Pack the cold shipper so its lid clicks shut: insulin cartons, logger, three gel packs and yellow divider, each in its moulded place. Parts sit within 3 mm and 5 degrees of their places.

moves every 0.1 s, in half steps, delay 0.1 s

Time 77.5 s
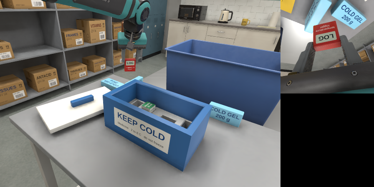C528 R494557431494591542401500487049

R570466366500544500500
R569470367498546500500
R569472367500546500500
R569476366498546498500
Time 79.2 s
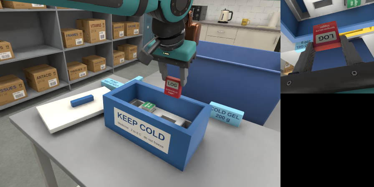C528 R529550366525591534419500559049

hold
hold
R497498500
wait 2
R497522500
R494550499
R494586499
R497602500
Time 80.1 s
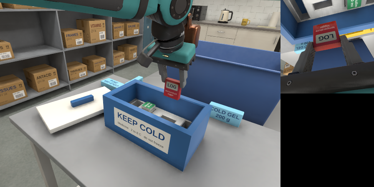C528 R528554366525591534419500559049

R499596498
R499578498
R498556497
R496542498
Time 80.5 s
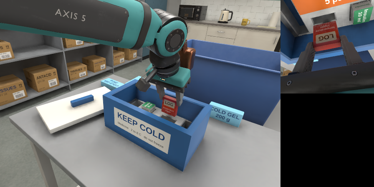C528 R528569366525591534419500559049

R497542500
R497546500
R499548498
R499542498
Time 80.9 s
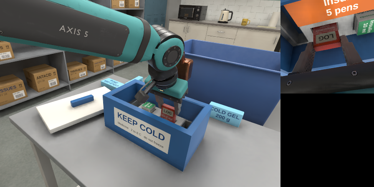C528 R528577366525591534419500559049

R499526498
hold
hold
hold
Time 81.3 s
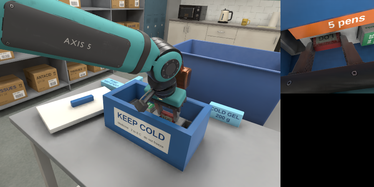C528 R528581366525591534419500559049

R499500498501500502511
hold
hold
hold
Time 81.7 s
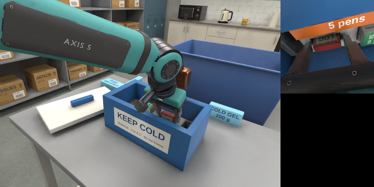C528 R528582366524591534419499559060

R500492500
R500470500
R500440500
R499402498
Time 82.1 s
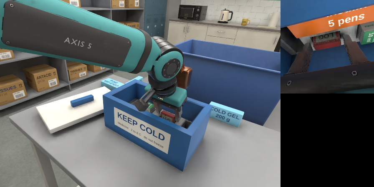C528 R528578366524591534419499559060

R495376504500500500494
R487374527
R474388556499498498500
R462426593
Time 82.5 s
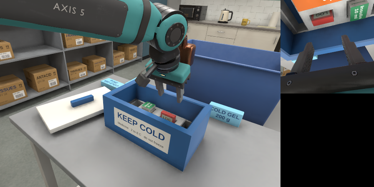C528 R527560369524591534419499559054

R452460617500496500500
R445490632
R442508635
R442520635
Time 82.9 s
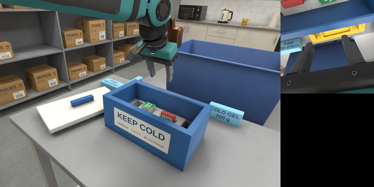C528 R519555389524591534419500558054

R443526634502498499500
R444532635502496499500
R443538634
R444544632501496502500
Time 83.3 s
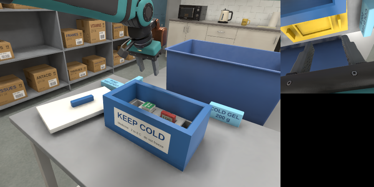C528 R510560411524591534418501557054

R445548631
R447554628
R448558623500496500500
R456554605
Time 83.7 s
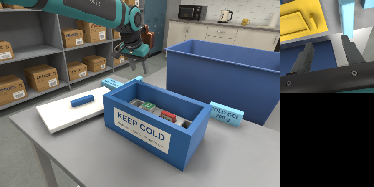C528 R502568431523591534417500556054

R464546582
R477528549
R488514522503500501500
R496502505
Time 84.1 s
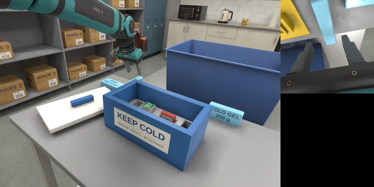C528 R497575442523591534417501555054

hold
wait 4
R501496497
hold
hold
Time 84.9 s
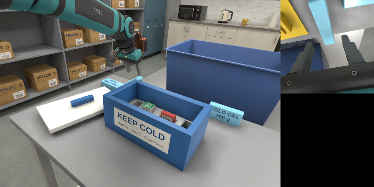C528 R497575442523591535417500555054

R501514497
R502530499
R502548499
R502552499
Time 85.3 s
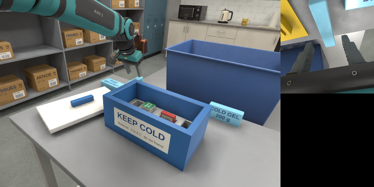C528 R497579442523591535417500555054

R501548497
R499540498
hold
R499510498
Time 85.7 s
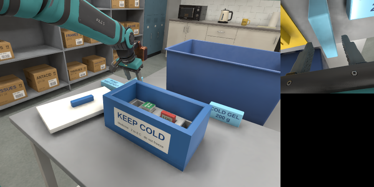C528 R497586442523591535417500555054

hold
R501498497500500500493
hold
R499498498500500500493
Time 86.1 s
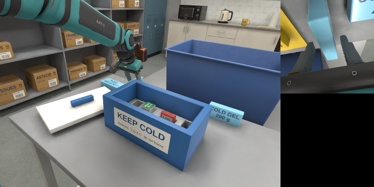C528 R497586442523591535417500555047

R499498498
R499498498500500500493
hold
R501498497500500500493
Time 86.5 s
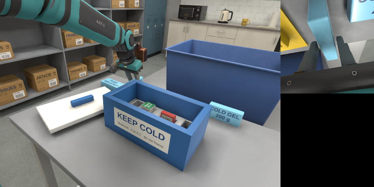C528 R497586442523591535417500555036

hold
R501498497500500500493
hold
hold
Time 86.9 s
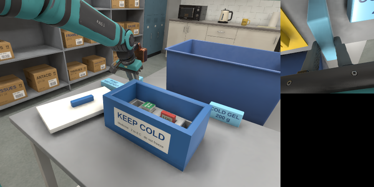C528 R497586442523591535417500555028

hold
R499470498500500500493
R498440494
R500400481
R499378462503502501500
R501372440
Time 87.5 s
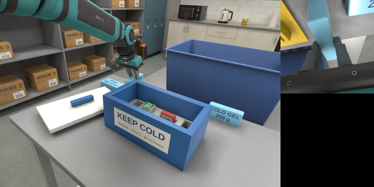C528 R497578441523591534417500555028

R499378419501504502500
R497392398
R498408386500504500500
R498424373
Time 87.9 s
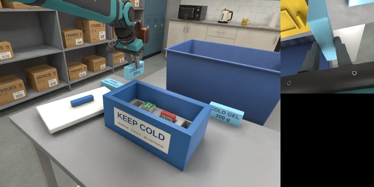C528 R497559429523591535418499557028

R498438366
R498452360501502502500
R497466356501504502500
R496480354
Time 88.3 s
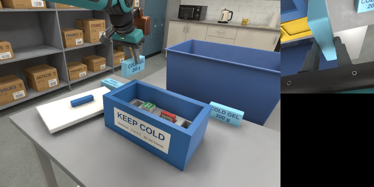C528 R497549407523591535418498557028

R496494356500504500500
R496504375
R499512402
R498512440
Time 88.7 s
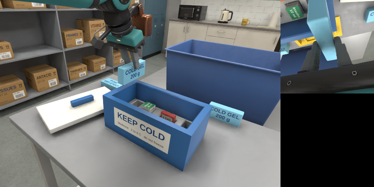C528 R497548385523591535419498559028

hold
hold
hold
hold
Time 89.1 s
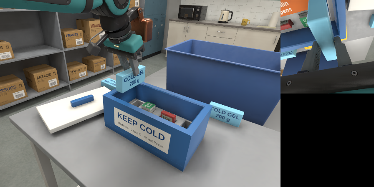C528 R497550380523591535419498559028

R499496498
hold
R499510498
R499534498498502501500
R497566500
R498594501
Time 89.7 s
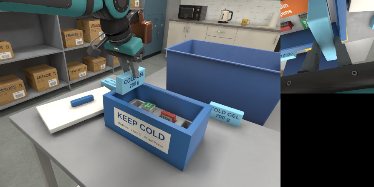C528 R497554380523591534420498560028

R497598500
R499586498
R498564497
R498546497
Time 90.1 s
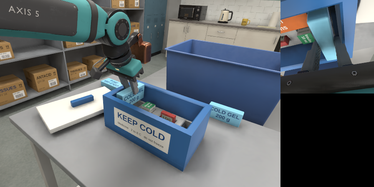C528 R497569380523591534420498560028

R499540498
R499542498
R499546498
R499546498
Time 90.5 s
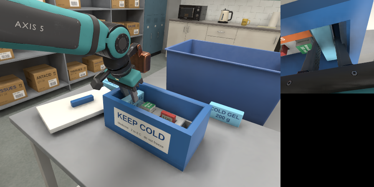C528 R497577380523591534420498560028

R499534498
hold
hold
hold
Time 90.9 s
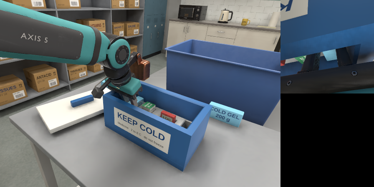C528 R496581380523591534420498560028

R499498498
hold
hold
R497500500
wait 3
R497500500500500500510
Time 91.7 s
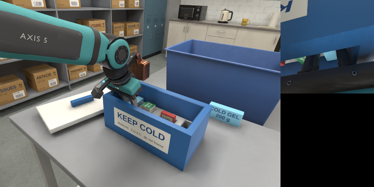C528 R496581380524591534420499560028

R499500498500500500503
R497496500
R497472500
R499442498
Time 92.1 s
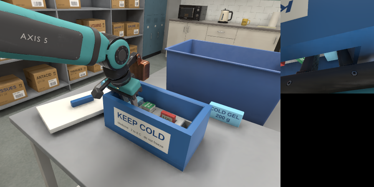C528 R496582380524591534420499560030

R499402498
R502378499500502500500
R510380500500514500500
R523402500500528500523
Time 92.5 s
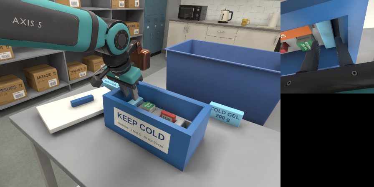C528 R496567380524591534420499560031

R543432500500542500500
R559454502500548500500
R571472502500550500500
R577484502500550500500
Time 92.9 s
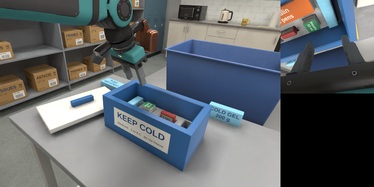C528 R503556381530591528435498576054

R577492503500550497500
R578496500499552497500
R576500501499552497500
R578502501498550499500
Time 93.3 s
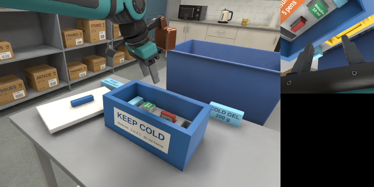C528 R516555381537591518459499591054

R577504501500550500500
R575508501498550499500
R574510500500550498500
R573510501498550498500
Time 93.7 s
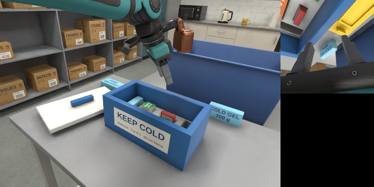C528 R528556382540591507486499599054

R574512500498550498500
R574512501498550498500
R572514502500550498500
R572516500500550498500
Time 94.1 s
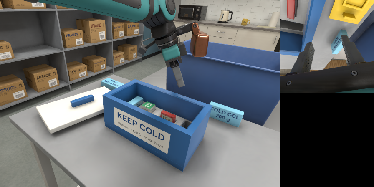C528 R541558382541591495514499599054

R569516500500550500500
R570518501498550500500
R570518501498550501500
R574520502497548499500
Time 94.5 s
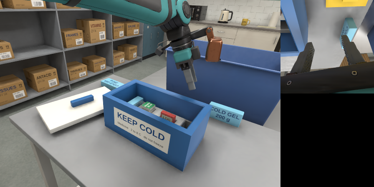C528 R552561382538591484541499591054

R589528505499536498500
R609538509499522498500
R625546512
R626550512
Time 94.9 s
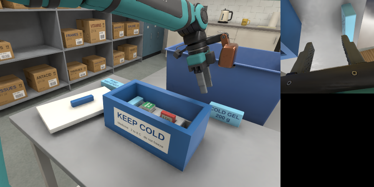C528 R567566383534591476558500582054

R610548510
R586540507
R552524504
hold
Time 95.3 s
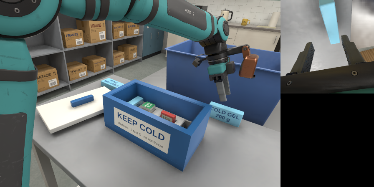C528 R585574385534591476558500581054

hold
hold
hold
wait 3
R497496500
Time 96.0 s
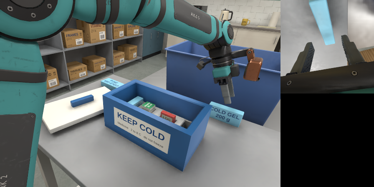C528 R586575385534591476558500581054

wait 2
R498512501
R498528501
R498546501
R498552501
R497548500
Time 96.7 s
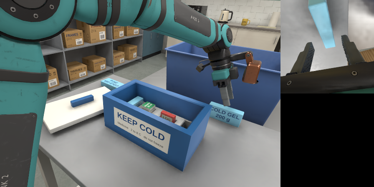C528 R587580386534591476558500581054

R497538500
R497524500
hold
hold
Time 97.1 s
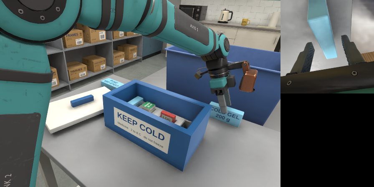C528 R586586386534591476558500581054

R499498498500500500493
hold
hold
R498496501500500500493
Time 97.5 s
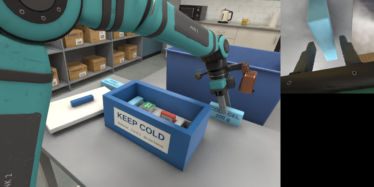C528 R587587386534591476558500581047

hold
R497496500500500500493
hold
R499498498500500500493
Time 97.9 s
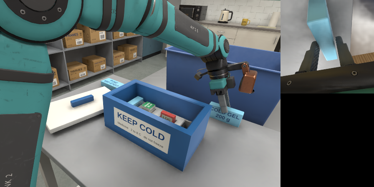C528 R586586386534591476558500581033

hold
R500498500500500500493
hold
R497498500
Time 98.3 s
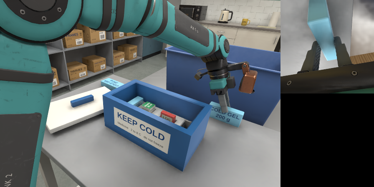C528 R587586386534591476558500581028

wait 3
R497470500
R495438496
R485398489
R471376477
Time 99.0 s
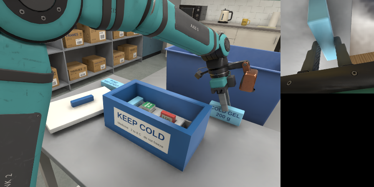C528 R586582386534591475558500581028

R456374465500496500500
R445386458500490500500
R447412459500476500500
R451434464500462500500
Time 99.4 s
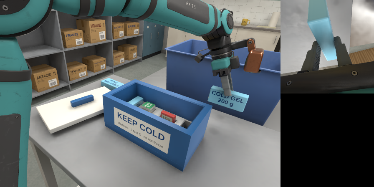C528 R580563380534591477556500583028

R455452467500454500500
R454460468500450500500
R454462469499450498500
R453466467499448498500
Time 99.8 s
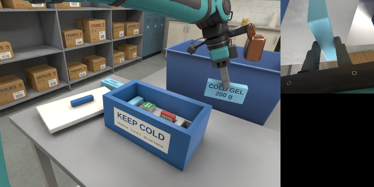C528 R573555375539591486534500594028

R452468467500448500500
R451472466500448500500
R448474466500450500500
R447476464500450500500
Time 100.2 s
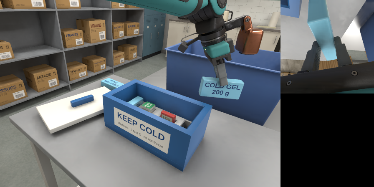C528 R565551370542591497505501600028

R445480465500450500500
R446480463500448500500
R446484463500448500500
R446484463500448500500
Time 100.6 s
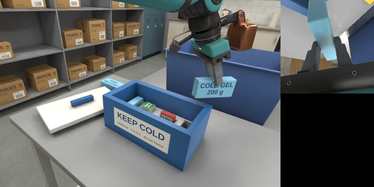C528 R557548364541591509477501597028

R446488464500450500500
R445490463500450500500
R443494462500450500500
R444498461500448500500
